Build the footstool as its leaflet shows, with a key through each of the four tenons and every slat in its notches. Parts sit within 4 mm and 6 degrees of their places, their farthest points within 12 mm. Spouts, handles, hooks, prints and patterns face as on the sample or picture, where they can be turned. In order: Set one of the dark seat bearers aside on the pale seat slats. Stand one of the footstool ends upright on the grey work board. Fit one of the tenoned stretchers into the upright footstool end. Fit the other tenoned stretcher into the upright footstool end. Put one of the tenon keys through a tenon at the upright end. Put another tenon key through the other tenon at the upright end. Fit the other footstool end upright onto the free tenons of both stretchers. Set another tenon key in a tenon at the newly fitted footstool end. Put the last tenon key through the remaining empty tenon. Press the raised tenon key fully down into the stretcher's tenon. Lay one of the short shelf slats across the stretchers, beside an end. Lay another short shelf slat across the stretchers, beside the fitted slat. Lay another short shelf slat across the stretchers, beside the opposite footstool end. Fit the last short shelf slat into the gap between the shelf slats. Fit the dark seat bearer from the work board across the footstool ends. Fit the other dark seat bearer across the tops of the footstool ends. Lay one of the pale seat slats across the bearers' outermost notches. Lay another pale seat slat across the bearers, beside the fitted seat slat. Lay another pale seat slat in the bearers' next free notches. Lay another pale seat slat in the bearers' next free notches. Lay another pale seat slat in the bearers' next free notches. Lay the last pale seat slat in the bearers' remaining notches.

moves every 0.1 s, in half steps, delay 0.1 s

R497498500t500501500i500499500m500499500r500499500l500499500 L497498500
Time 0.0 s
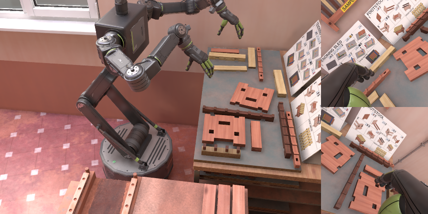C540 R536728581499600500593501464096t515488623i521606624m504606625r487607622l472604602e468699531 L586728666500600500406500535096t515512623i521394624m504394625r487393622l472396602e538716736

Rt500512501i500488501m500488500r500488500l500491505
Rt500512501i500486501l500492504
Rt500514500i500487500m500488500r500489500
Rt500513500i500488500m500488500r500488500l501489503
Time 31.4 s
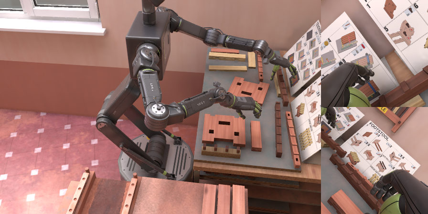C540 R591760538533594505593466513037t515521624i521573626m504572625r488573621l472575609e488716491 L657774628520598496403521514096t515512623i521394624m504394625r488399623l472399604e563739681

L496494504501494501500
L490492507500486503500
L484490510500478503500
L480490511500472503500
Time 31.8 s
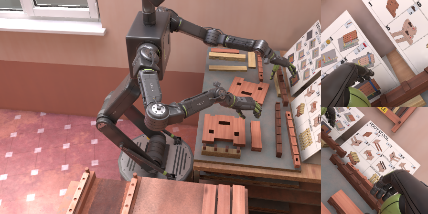C540 R591760538533594505593466513037t515521624i521573626m504572625r488573621l472575609e488716491 L656773628519598497402519509096t515512623i521394624m504394625r487393622l472399604e563739681

L479488512500466506500
L478488515500464506500e506492483
L477486514500464506500
L477490514500462506500
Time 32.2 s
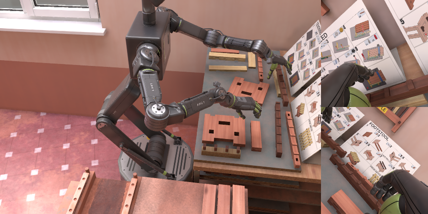C540 R591760538533594505593466513037t515521624i521573626m504572625r488573621l472575609e488716491 L652771630516599501403516485096t515512623i521394624m504394625r487393622l472399604e563740678

L477494514498462507500
L477498516498464507500
L477500516498464507500
L478500515497464506500
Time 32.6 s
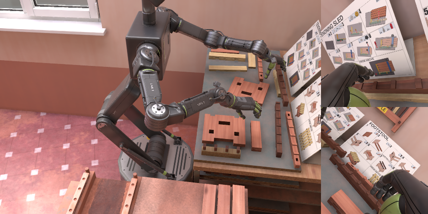C540 R591760538533594505593466513037t515521624i521573626m504572625r488573621l472575609e488716491 L647770633511599504410512458096t515512623i521394624m504394625r487393622l472399604e564739674

L477502514497464506500
L476504515498462504500
L477506514497462506500
L477510516496464504500
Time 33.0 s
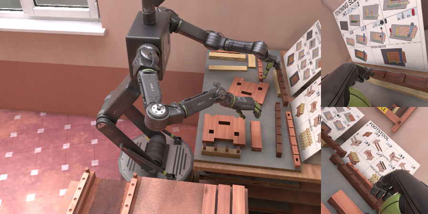C540 R591760538533594505593466513037t515521624i521573626m504572625r488573621l472575609e488716491 L642771636506600505425508434096t515512623i521394624m504394625r487393622l472399604e563739669

L477514516496464504500
L478518515496464504500
L480516514497468503500
L483514511497476503500
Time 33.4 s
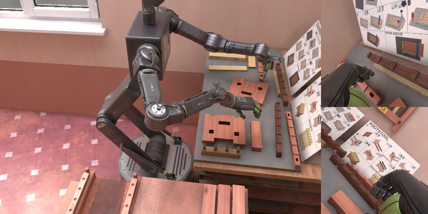C540 R591760538533594505593466513037t515521624i521573626m504572625r488573621l472575609e488716491 L637775639502600502446503416096t515512623i521394624m504394625r487393622l472399604e563739665

L489508508497484503500
L493504507499490501500
hold
hold
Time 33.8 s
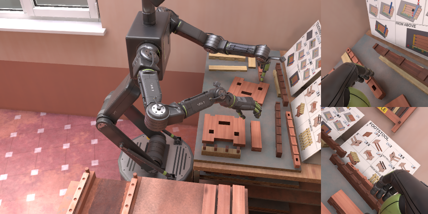C540 R591760538533594505593466513037t515521624i521573626m504572625r488573621l472575609e488716491 L634777640500600501458501409096t515512623i521394624m504394625r487393622l472399604e562739663

hold
B497497500
B487489500
B475478500
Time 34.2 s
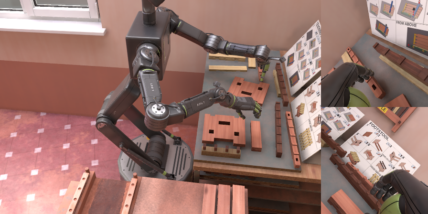C540 R590760537533594505593466513037t515521624i521573626m504572625r488573621l472575609e487716491 L634778640500600501458501409096t515512623i521394624m504394625r487393622l472399604e562739663

B468471500
B467470500
B473476500
B485487500
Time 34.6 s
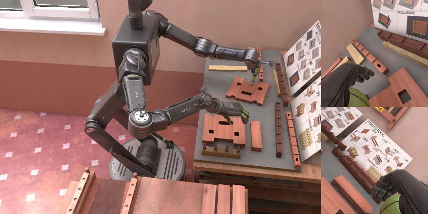C540 R573760527534594505593466513037t515521624i521573626m504572625r488573621l472575609e473716482 L617776629501600501458502409096t515512623i521394624m504394625r487393622l472399604e548740654

hold
hold
hold
hold
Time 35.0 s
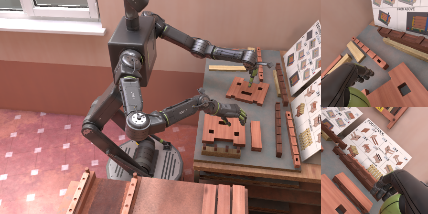C540 R573760527533594505593466513037t515521624i521573626m504572625r488573621l472575609e470716479 L617778630500600501459501409096t515512623i521394624m504394625r487393622l472399604e544739652

hold
hold
hold
hold
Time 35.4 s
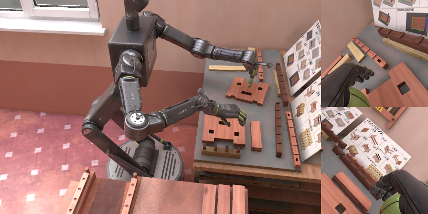C540 R572760526534594505593466513037t515521624i521573626m504572625r488573621l472575609e469716479 L615777628501600501458501409096t515512623i521394624m504394625r487393622l472399604e544739651

hold
L499500501
L496510501
L496524501
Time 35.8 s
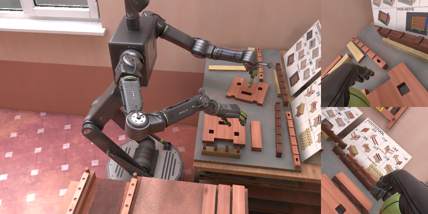C540 R573760526533594505593466513037t515521624i521573626m504572625r488573621l472575609e469716479 L616778629500600501458501409096t515512623i521394624m504394625r487393622l472399604e544739651

L497540500499500501500
L499550499
L499546499499500501500
L499532501
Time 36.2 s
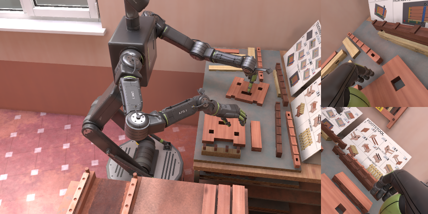C540 R572760526533594505593466513037t515521624i521573626m504572625r488573621l472575609e469716479 L616787628499600501458500409096t515512623i521394624m504394625r487393622l472399604e542741650

L497520503
L497512503
hold
hold
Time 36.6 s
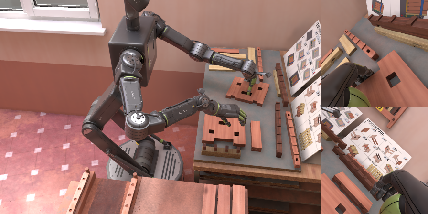C540 R572760526533594505593466513037t515521624i521573626m504572625r488573621l472575609e469716479 L616792628499600500458500409096t515512623i521394624m504394625r487393622l472399604e541743649

hold
Lt500496501i500509501m500505500r500505500l500505503
hold
Lt500492501i500504501m500505500
Lt500497501i500499501m500505500r500504500l500503501
